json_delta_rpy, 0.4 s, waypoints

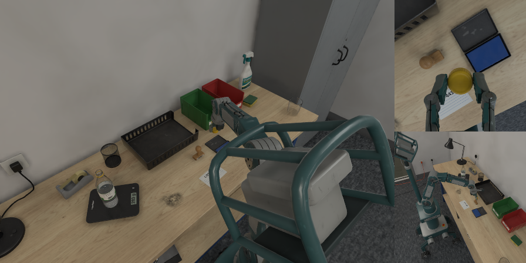R 507 -259 184, 30 -16 -94, -47 -88 0, 31. Base. Camera -91 416 996, 54 -50 -68, -68 -73 0

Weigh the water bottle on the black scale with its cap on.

{"arm": {"position": {"x": 25.8, "y": 145.7, "z": 33.2}, "rotation": {"roll": 0.1, "pitch": 0.1, "yaw": 15.5}, "grip": 0.39}, "base": {"forward": 0.0, "left": 0.1, "turn_left": 0.0}}
